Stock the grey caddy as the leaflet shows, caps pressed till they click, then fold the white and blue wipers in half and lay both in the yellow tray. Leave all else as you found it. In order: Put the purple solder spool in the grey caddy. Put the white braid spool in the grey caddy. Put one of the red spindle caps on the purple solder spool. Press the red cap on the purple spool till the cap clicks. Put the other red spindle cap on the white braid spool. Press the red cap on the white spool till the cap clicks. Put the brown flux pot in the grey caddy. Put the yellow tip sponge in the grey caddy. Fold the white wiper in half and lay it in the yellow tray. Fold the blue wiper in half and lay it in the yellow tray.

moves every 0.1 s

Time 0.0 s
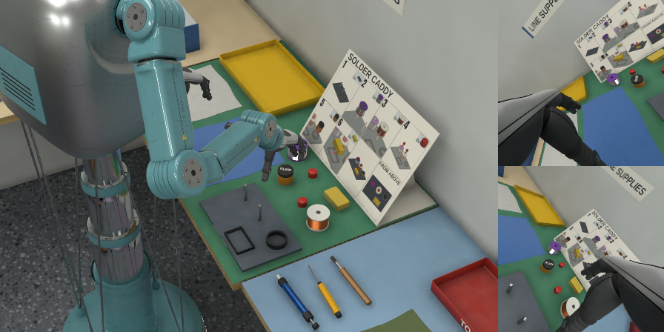C542 R518816602500600500569500572096t515488623i521606624m504606625e463752525 L459811656500600500430500428096t515512623i521394624m504394625e372770662

hold
Le503499507
Le507497519
Le510496526
Le512494527
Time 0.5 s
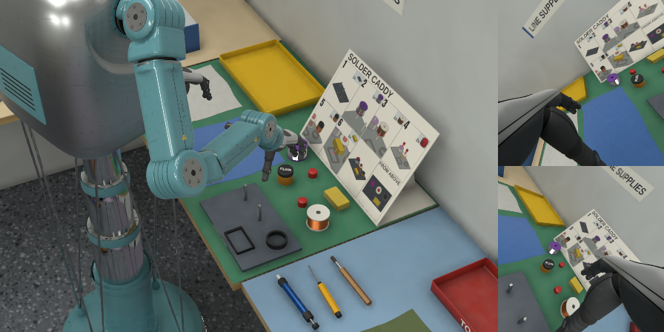C542 R518816602500600500569500572096t515488623i521606624m504606625e463752525 L459811656500600500431500428096t515512623i521394624m504394625e375769668

Le510495521
hold
hold
hold
B500503498
B498511493
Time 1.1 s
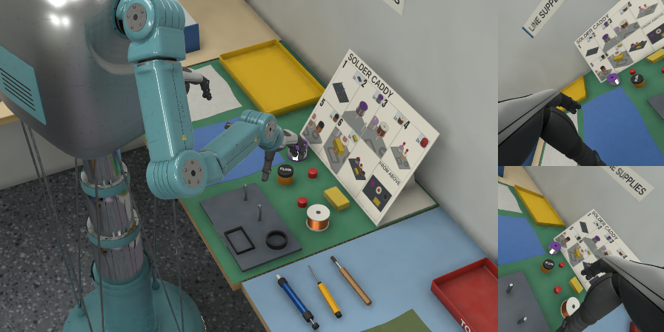C542 R518816602500600500569500572096t515488623i521606624m504606625e462753525 L459811656500600500430500428096t515512623i521394624m504394625e377768674

B496523486
B495535478
B494545471
B493553466
B492558463
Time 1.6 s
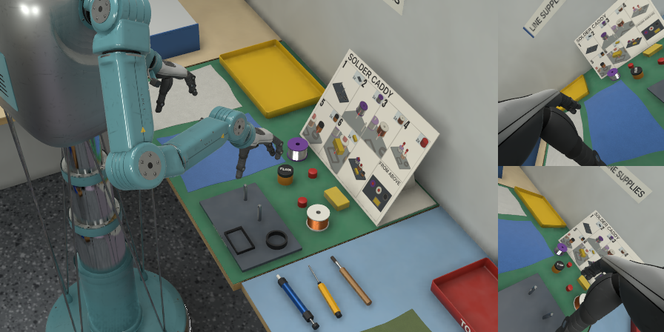C542 R500816604500600500576500565096t515488623i521606624m504606625e438753533 L447811663500600500424500435096t515512623i521394624m504394625e367768688

B492562460
B492563459
B492562460
B493558463
B493551467
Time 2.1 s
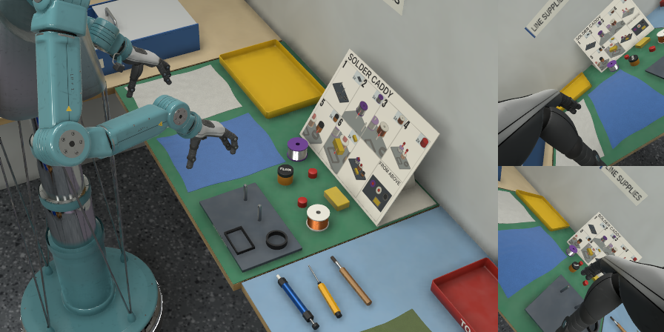C542 R471816612500600500585500553096t515488623i521606624m504606625e399753550 L427811678500600500415500447096t515512623i521394624m504394625e352768715

B494543472
B495533478
B497522486
B499511493
hold
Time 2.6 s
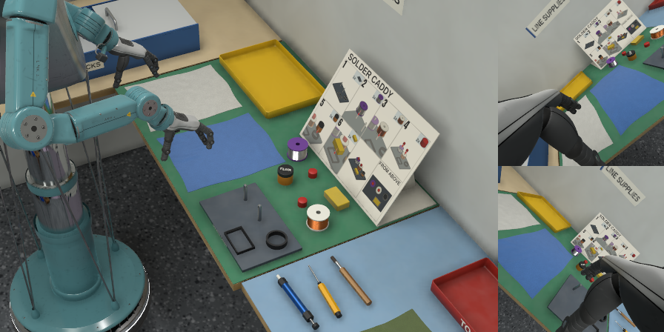C542 R457816617500600500588500547096t515488623i521606624m504606625e381753561 L419811687500600500412500453096t515512623i521394624m504394625e347768728

hold
hold
hold
hold
hold
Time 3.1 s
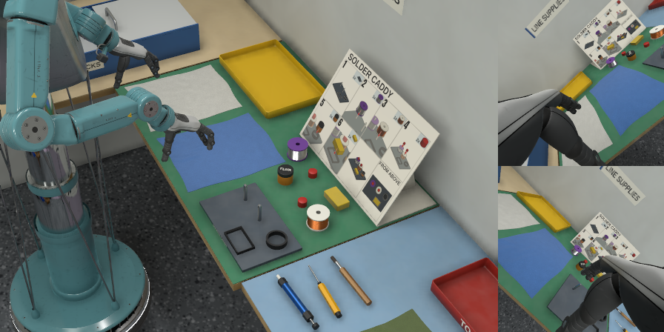C542 R458816617500600500588500547096t515488623i521606624m504606625e382753560 L419811686500600500412500453096t515512623i521394624m504394625e347768728

hold
hold
L501502502500501500500
L504510509501503500500e503497511
L509522522502506501500e507493524
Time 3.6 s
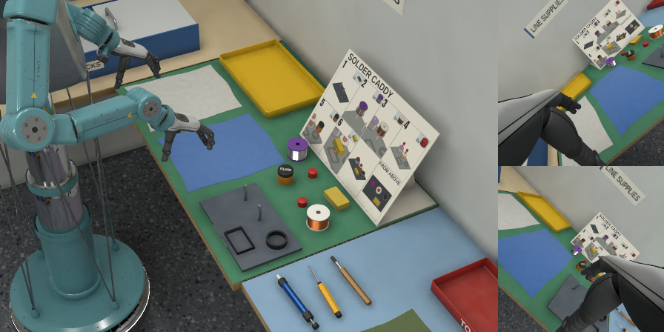C542 R458816617500600500588500547096t515488623i521606624m504606625e382753560 L420813687500600500411500455096t515512623i521394624m504394625e347768730

L514533540502508501500e510488538
L517539560502507502500e511481548
L517538580501505503500e511474554
L517530597500501502500e508467556
L515518607499497501500e504464553
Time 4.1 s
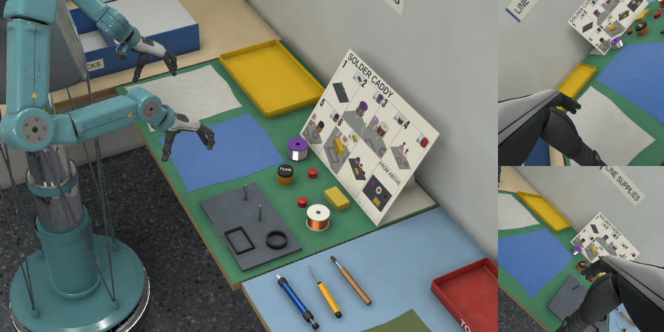C542 R458816617500600500588500547096t515488623i521606624m504606625e382753560 L428831722496600504407498464096t515512623i521394624m504394625e353756755

L513505606498494499500e501463546
L509495593497492497500e498467537
L506489571498493496500e497475526
L503491541499495497500e497485514
L501496516e499494505
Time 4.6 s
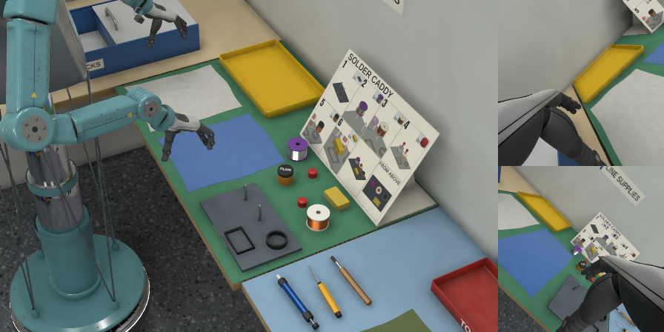C542 R458816617500600500588500547096t515488623i521606624m504606625e382752560 L433830765500600500411500454096t515512623i521394624m504394625e352741772

Le500499501
hold
hold
L500500500
R500501502
R501502508502500501500
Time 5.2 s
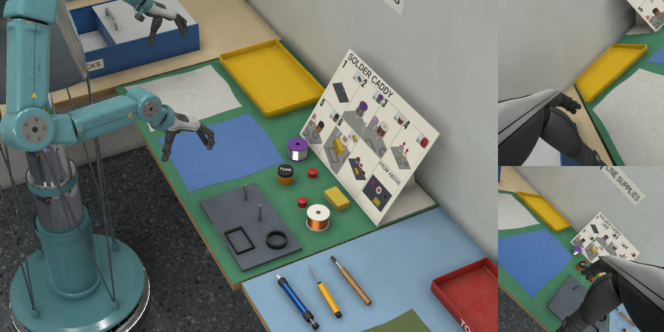C542 R458816617500600500588500547096t515488623i521606624m504606625e382753561 L433829766500600500412500453096t515512623i521394624m504394625e352741772

R501504517504500502500e510504504
R502506525505499502500e515505506
R502507533505499502500e519507509
R502509539506498503500e524508511
R502509544507498504500e528508513
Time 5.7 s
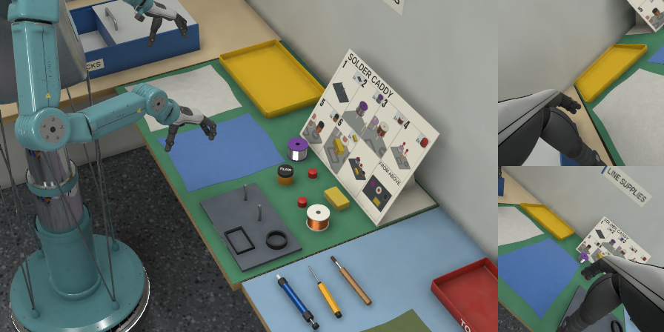C542 R459820632496600508588500548096t515488623i521606624m504606625e390756565 L433829766500600500412500453096t515512623i521394624m504394625e352741772

R502509546507498505500e531507515
R502509547506497504500e535505517
R502509545505497504500e537502517
R503509540503497504500e539498518
R505509535502497503500e540495518
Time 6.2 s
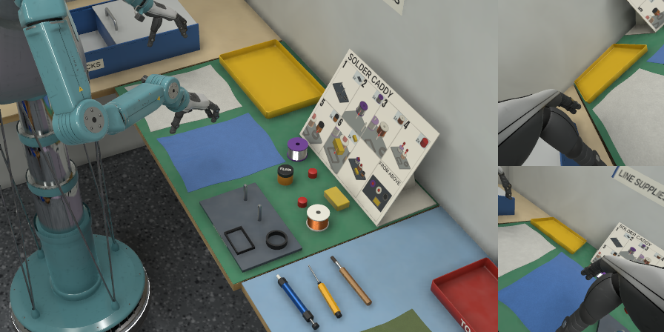C542 R459825656487598517585502553096t515488623i521606624m504606625e409758574 L433829766500600500412500453096t515512623i521394624m504394625e352741772

R509510527500498501500e540492517
R513510519498499500500e539489517
R517509511496499499500e537485516
R522508504495500498500e535483514
R527507497495501497500e532482512
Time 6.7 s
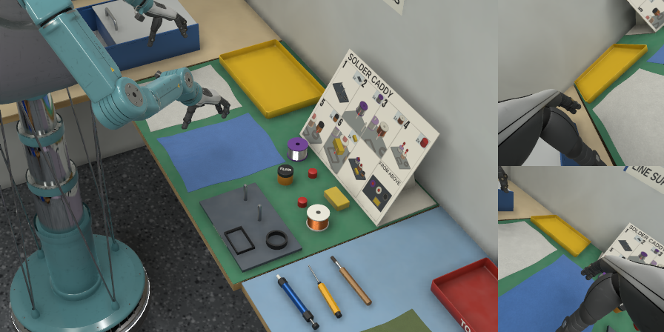C542 R466829665487598513584504554096t515488623i521606624m504606625e429752583 L433829766500600500412500453096t515512623i521394624m504394625e352741772

R530504491495502497500e529481511
R532501487494503496500e525480509
R532499485495503495500e522481508
R530498485496503495500e518483506
R526497485496503496500e514486504
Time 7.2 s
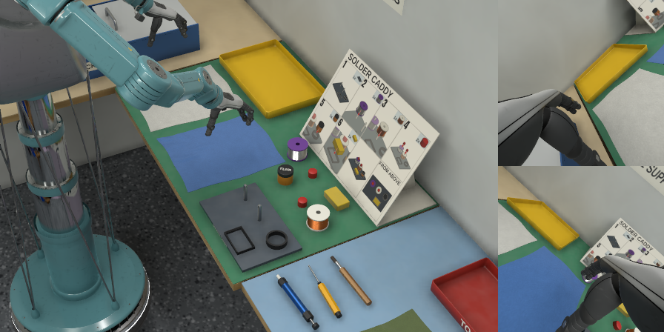C542 R483831659495600504587502550096t515488623i521606624m504606625e442742588 L433829766500600500412500453096t515512623i521394624m504394625e352741772

R521497488496503497500e510489503
R515497491498502497500e507492502
R509498495499501498500
hold
hold
